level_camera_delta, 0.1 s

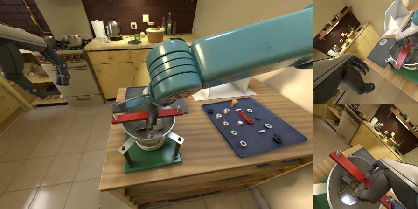R -18 273 243, -2 100 -2, -20 2 98, 13, tips 19 27 107, 19 65 108, 6 45 63. L -235 137 211, 1 100 0, -17 0 -99, 35, tips 15 -22 124, 24 -72 125, 6 -72 125. Base. Camera 1300, 0 67 74, 100 0 0

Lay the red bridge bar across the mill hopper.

R500500500500500500503t500497500i500502500m500500500 L500500500t500500500i500500500m500500500 B500500500
